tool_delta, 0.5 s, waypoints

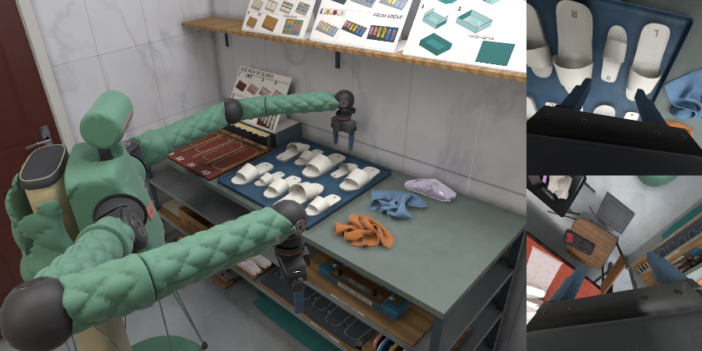R 10 769 795, 0 100 0, -23 0 97, 110. L 296 880 1811, 0 100 0, 63 0 -78, 78. Base. Camera 1043, -4 49 87, 100 8 0

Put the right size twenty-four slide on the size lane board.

R500500500500500500500 L543493572500500501500 B500500500
